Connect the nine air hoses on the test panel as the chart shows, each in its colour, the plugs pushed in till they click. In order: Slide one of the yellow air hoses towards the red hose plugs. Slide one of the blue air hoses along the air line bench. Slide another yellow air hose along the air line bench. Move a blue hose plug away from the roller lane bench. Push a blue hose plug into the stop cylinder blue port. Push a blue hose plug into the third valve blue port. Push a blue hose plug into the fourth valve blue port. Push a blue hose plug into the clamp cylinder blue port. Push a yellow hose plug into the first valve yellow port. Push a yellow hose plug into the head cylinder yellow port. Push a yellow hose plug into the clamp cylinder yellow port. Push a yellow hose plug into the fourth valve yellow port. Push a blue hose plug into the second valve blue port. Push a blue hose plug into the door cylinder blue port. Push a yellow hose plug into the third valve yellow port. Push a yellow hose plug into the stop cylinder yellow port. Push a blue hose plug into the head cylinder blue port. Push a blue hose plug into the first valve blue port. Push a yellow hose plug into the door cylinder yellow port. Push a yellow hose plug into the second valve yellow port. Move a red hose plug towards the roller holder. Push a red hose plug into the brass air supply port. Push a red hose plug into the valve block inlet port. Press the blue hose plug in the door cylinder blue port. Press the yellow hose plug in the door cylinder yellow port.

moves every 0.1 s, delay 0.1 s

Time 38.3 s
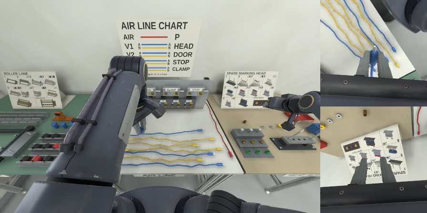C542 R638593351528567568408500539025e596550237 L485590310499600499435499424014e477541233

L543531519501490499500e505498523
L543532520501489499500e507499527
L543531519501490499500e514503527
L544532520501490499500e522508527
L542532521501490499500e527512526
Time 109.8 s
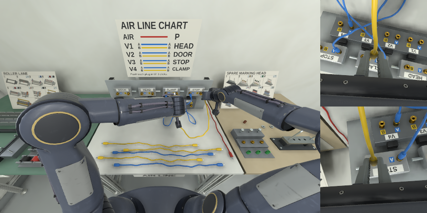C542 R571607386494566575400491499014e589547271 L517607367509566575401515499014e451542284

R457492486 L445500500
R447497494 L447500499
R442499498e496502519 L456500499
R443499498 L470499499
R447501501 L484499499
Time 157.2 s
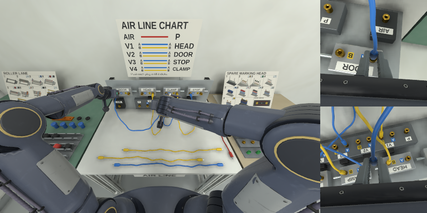C542 R500607367490566575401485500014e554537270 L425612397505567574400509499014e425544280

L501499515501500500500
L500499510
L500499502
L501499495
L501499494
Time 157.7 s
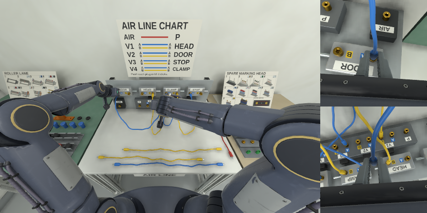C542 R500607367490566575401485500014e554537270 L425612400505569573400509499014e425546284

hold
hold
L502498500
L502498503499501500511
L501498504
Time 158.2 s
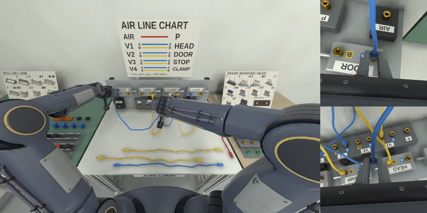C542 R500607367490566575401485500014e554537269 L425612399505567574400509499014e425545282

L501499504501500500500
hold
hold
R501499499
R501499497500500499500 L500497496
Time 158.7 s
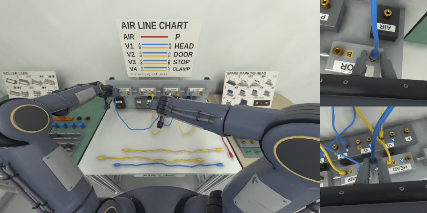C542 R500607367490566574401485500014e554537269 L426612401505567574400509499025e425546283

R501503493500499496500 L500490490
R500509490500499493500 L499483481500499500500
R500518492500500490500 L498477471499495500500
R500525499500500490500 L499476464498491499500
R501531515500500493500 L504487458498486499500
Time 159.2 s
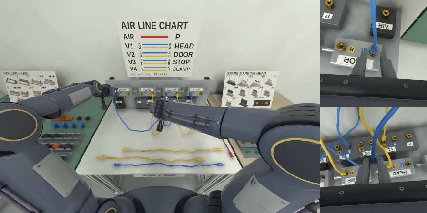C542 R500611365495567574400494499014e551537270 L425607394503568574400509497025e426543276

R501534529e465509525 L508502454498483499500
R501535537 L512510453497483499500
R501535539 L512511453497483499500
R500534539 L509508462498486500500
R500533538 L506506473499490500500
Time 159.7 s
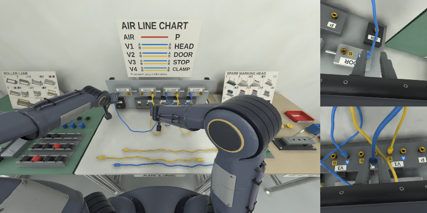C542 R500628379500567574400500499014e535542282 L429607372486571569405510470025e427538258

R500526530 L503503486499495500500
R501520522
R501509511
R501503504
hold
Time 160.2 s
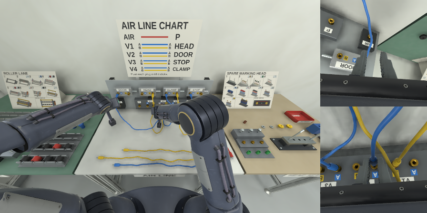C542 R500641392499567574400500499014e526551294 L430608365479571567408510461025e425539254

hold
hold
R501499504
R501499509501499500500
R501499512
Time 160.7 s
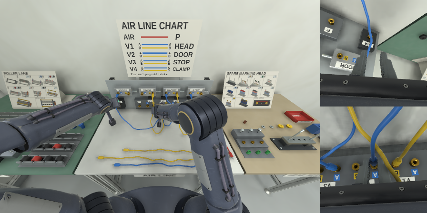C542 R500641394499567574400500499014e526551295 L430608365479571567408510461025e425539254

R501499514
R501499516
R501499518
R501499516
R501499511
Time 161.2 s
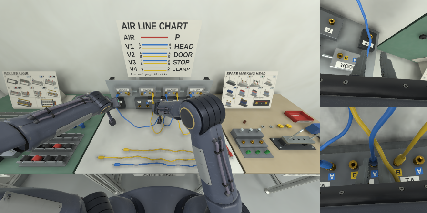C542 R500641401499567574400500498015e528554301 L430608365479571567408510461025e425539255

R501499502
R501499496
R501499494
hold
hold
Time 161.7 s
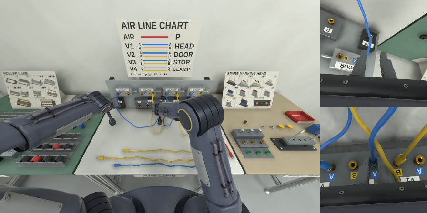C542 R500641399498566575400500498014e526553298 L430608365479571567408510461025e425539254

R501499501
R501499507
R501499508
hold
R501499505
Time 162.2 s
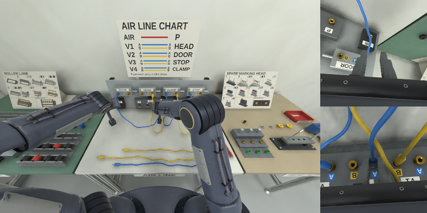C542 R500641401499567574400500498014e528554301 L430608365479571567408510462025e425539255

R501499503501500500511
hold
hold
hold
R501497498
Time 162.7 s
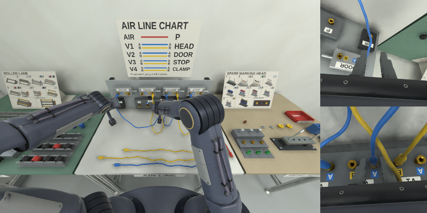C542 R500641401499567575400500498025e528554300 L430608365479571567408510461025e425539254

R501492491
R501485483
R501474471
R501466462500501501500 L501499498500499500500
R501461456500503501500 L503501494500497500500
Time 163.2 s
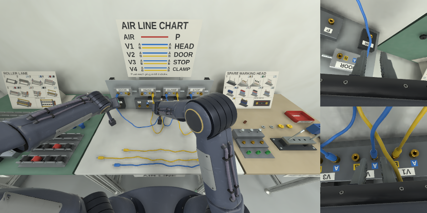C542 R501633392499566575400500498025e530549294 L430608365479571567408510461025e425539254

R503462455499506501500 L506504489499494500500
R505464456498512501500 L510508482498489500500
R510467457497517501500 L513511475498485499500
R522478461497520501500 L514512471498482499500
R535489466498520502500 L514512470497482499500
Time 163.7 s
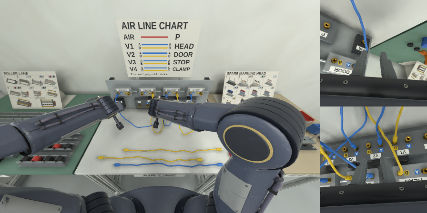C542 R504615371511568573401498516025e541539276 L434612357469573561417510445025e425539254

R547499470498521502500 L516513470497482499500
R554504471498521502500 L516514468497481499500
R556507472497521502500 L515513469497481499500
R556507473497521502500 L515513469497481499500
R555507473498521502500 L516513469497482499500
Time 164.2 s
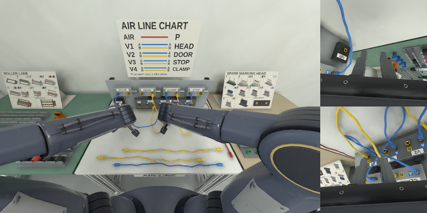C542 R528616356532572562414496550025e551536267 L442619341453576544439508421025e431537257

R556507472498522502500 L516514468497481499500
R555507471497521501500 L514516471497481499500
R556507471497521501500 L512519474497481499500
R554507472498521502500 L509523481497482499500
R554508471498521502500 L506527486497482499500e533502519
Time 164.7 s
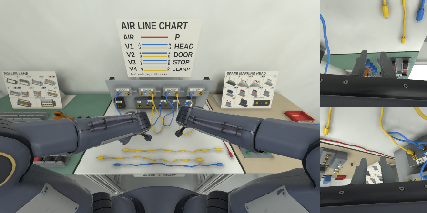C542 R556620343550575544438496578025e564536261 L449628327443579522469504405025e442536263

R553510471498521502500 L502531491497482499500
R551511472497521502500 L500532494498482499500
R547514474497520502500 L499526496498485499500
R541519476498520501500 L500519498499490499500
R528531481498520501500 L500509499500495499500
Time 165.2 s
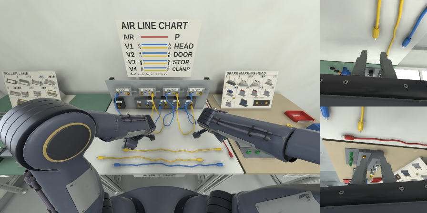C542 R582626329558579520470497595025e575538256 L450642324440580501498500400025e457539275

R516540487498520501500 L499503499
R505539493498517501500
R501530496499512501500
R499517498500506501500
hold
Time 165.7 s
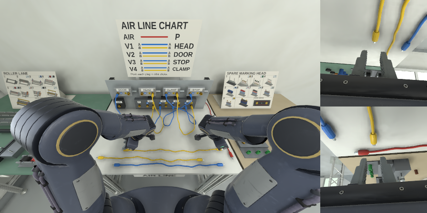C542 R589644324560580501499500600025e561538271 L450644324440580500501500400025e459540277

R499500499
L500500499
hold
hold
R499498499 L499499499
R498498500
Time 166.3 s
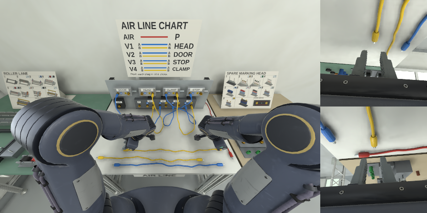C542 R589644324560580501499500600025e559538273 L450644324440580500501500400025e459540277

hold
hold
hold
R499508499500500496500 L499508499500501504500
R498517500500501492500 L498517499500501508500
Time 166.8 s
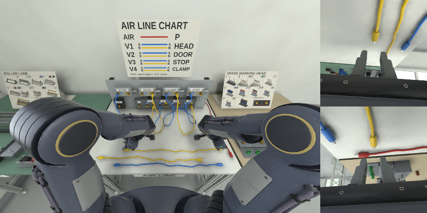C542 R588644325560580501499500600025e559538273 L450644324440580500501500400025e459540277

R498524501500501489500 L498524499500502511500
R499524501500501488500 L498525499500502511500
R500519499500501490500 L499520498500501510500
R500513499500500494500 L499513498500501507500
R500506498 L500505499
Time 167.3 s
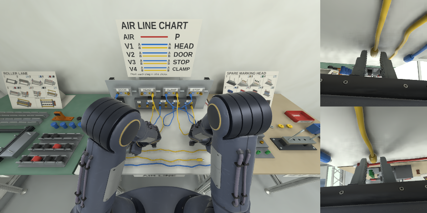C542 R588655325573568499501500600025e541544290 L449655323427568501499500400025e476547286

R500502498500500499500
R500499499
R500499500500500500475 L499500499500500500475
hold
hold
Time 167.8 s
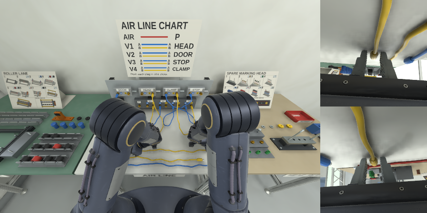C542 R588656325574567499501500600025e538546292 L449656323426567501498500400025e478549287

L500499499
hold
hold
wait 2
R498490500501497500500 L501491500500502500500
R496480501501494500500 L502481501501506500500
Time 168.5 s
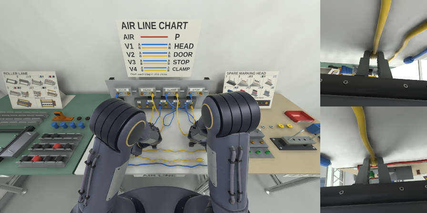C542 R588656325574567499501500600014e538546292 L449656323426567501498500400014e478549287

R492467502501489501500 L503468502501511499500
R487459505501485501500 L504460505501515499500
R480455508501481501500 L505455509501517499500
R474458511502480501500 L506457512501519500500
R470459513502480501500 L506458514501520500500
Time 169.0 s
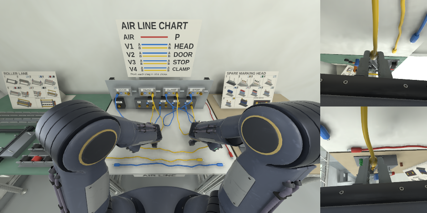C542 R583640328571568516479498598014e552537272 L451640326429568517478501403014e466540274

R469459513501480501500 L505459515501520500500
R468460514501480501500 L504461517501520499500
R467463515502480501500 L503464519501520499500
R465469517502479501500 L501467524502520499500
R464474519502479501500 L498472529502520500500
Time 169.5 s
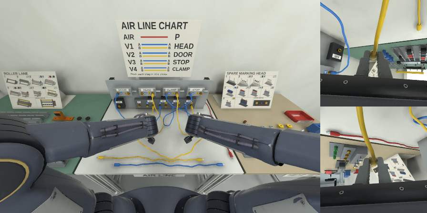C542 R567620335559569542446495584014e571537256 L453620335440569542445503417014e446536261

R464480520502480502500 L495478533501520500500
R462484522502479502500 L492482538501520499500
R460490524502479502500 L490486542501521499500
R460494524501480502500 L488490544502520499500
R459496524501480502500 L487492546502520499500
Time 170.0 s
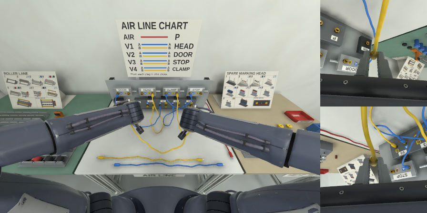C542 R548610346537569562419491558014e573538256 L451609353460568561419505442014e434537258

R459496524502479502500 L488493547501520498500
R460496524502479502500 L489495546501520498500
R459496524502479502500 L490497546501521499500
R459496523502479502500 L495505544502521499500
R460496522502480502500 L499512542502520499500
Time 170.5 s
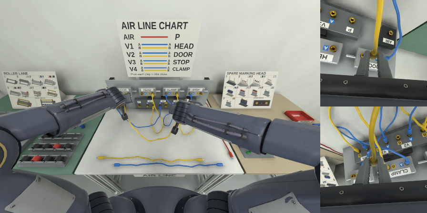C542 R527608359510568572404488525014e564536260 L445606377486568572404507474014e433538265

R467496518501483502500 L501515533501516499500
R476497513501488501500 L501512523501511499500
R487498506501493501500 L502507512501506499500
hold
hold
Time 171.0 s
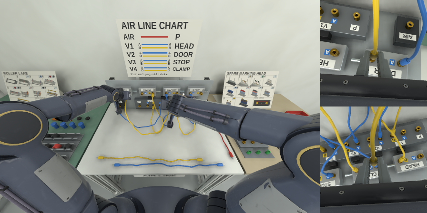C542 R512607367490567574401485500014e559536265 L444612392505566575400508499014e430542277

R501499499
hold
hold
R501500498
hold
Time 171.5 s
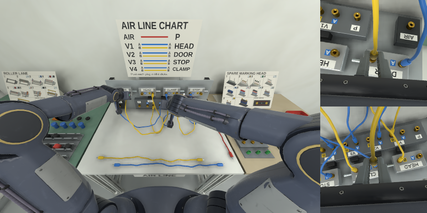C542 R512607367489566574401485499014e559536265 L444612393505566575400508499014e430542278

hold
hold
L500500503500501500500
L500500508499502500500
L500500512
L501499514
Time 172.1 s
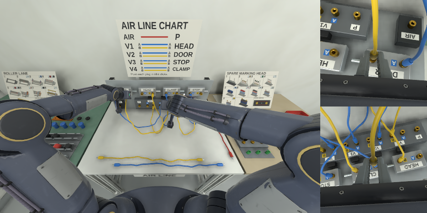C542 R512607367489566574401485499014e559536265 L444612395506567574400508501014e430543279

L501498516
L501498517
R501500500 L500500513
L500499508
L500499501
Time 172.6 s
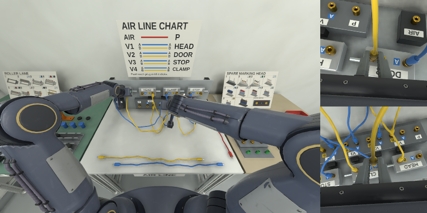C542 R512607368489566574401485499014e559536266 L444612401506569573400509501014e430545286

L500499495
L500499494
hold
hold
L501499497
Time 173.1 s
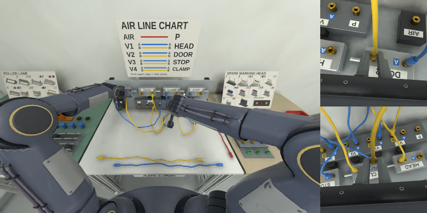C542 R512607367489566574401485499014e559536265 L444612398506567574400509501014e430544283

hold
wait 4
L501498499
hold
hold
R510499499 L501498491
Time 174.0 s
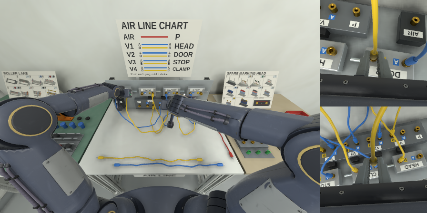C542 R512607367489566574401485499014e559536265 L444612398506567574400508501014e430544282

R522499499 L501496482
R539499498 L501488469
R552500499 L503482461500500499500
R560500499 L514481464500500498500
R561500499 L528486473499500497500
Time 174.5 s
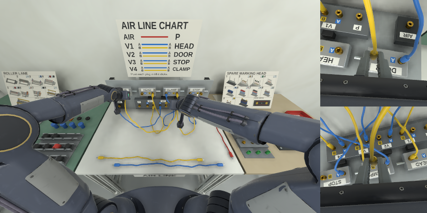C542 R526607367489566574401485499014e568537261 L445608387507567574400509501014e428541272

R561500499 L544492486499500496500
R560499500 L553497494500500495500
R560499500 L558500498500500494500
R561499500 L559500499500500493500
R558499499 L557499499500500494500
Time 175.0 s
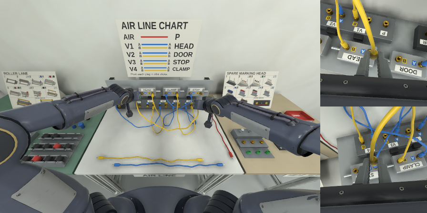C542 R557607368489566574401484500014e579540253 L467605381512566574401517500014e433539269

R559499499 L558499498500500494500
R559499499 L559499498501500494500
R559499500 L558499499501501493500
R558500500 L556499499500501493500
R556499500 L556499499500500494500
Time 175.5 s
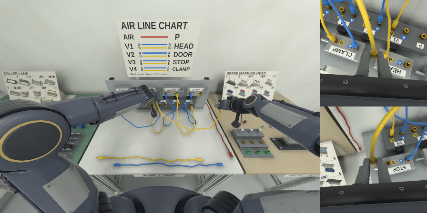C542 R588607368489567574401485500014e579540253 L497604381519564574404527500014e448538275

R546499499e491499526 L557499498500500494500
R535499499 L558499498500500494500
R517498500 L557499498500500493500
L557499498501501493500
L557499498501501494500
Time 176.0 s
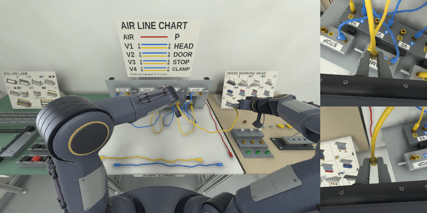C542 R609607368490566574401485500014e576539263 L527605381525563574407538500014e465542280

L557499499500500494500
L558499499500500493500
L555499499501500493500
L553500501501501493500
L547503506500501494500
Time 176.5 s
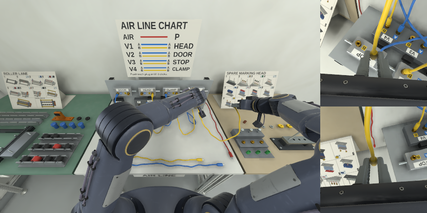C542 R609607368490566574401485500014e576539263 L556605381532559574412548500014e484550284

L531509517500500494500
L517515525501500494500
L506515527501500495500
L501512522
L499505511500500498500
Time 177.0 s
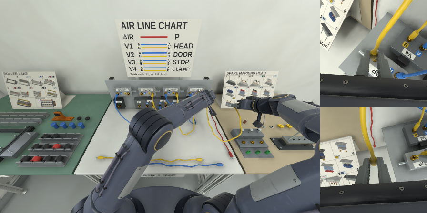C542 R609607368490566574401485500014e576539263 L572610389538556574417556500014e494561293

L498501503
hold
hold
hold
hold
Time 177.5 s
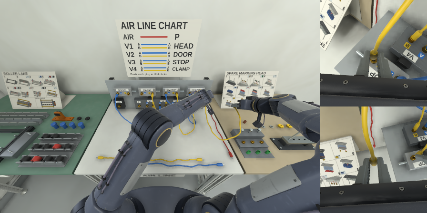C542 R609607368490566574401485500014e576539263 L572612393539555574418557500014e494563295

L498499499
R498498498
L498499499
hold
R498499499
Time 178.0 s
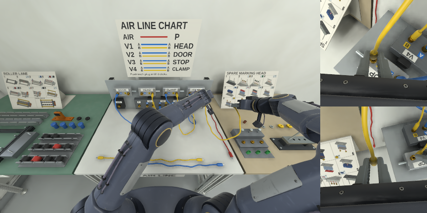C542 R609607368490566574401485499014e576539262 L571612393539555574418557500014e494563295

hold
hold
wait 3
L499499504499501500500
L499500509
L498500513499501500500
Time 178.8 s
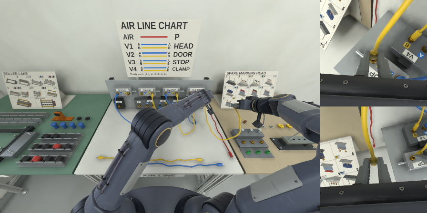C542 R608607368490566574401485500014e576539262 L572612394539555574418557501014e494564296

L499499513
L498498515
L499499517
L499499515
L499499511
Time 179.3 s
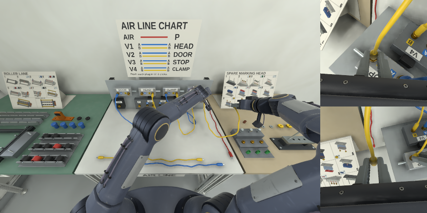C542 R609607368490566574401485500014e576539263 L571612400540557572418557500014e493569303

L499499501
L499499494
L499498493
L499498493
hold
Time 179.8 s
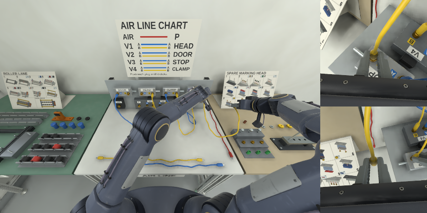C542 R608607368490567574401485500014e576539262 L571612400540555573418557501014e493568301

hold
hold
hold
L499498500
L499498506
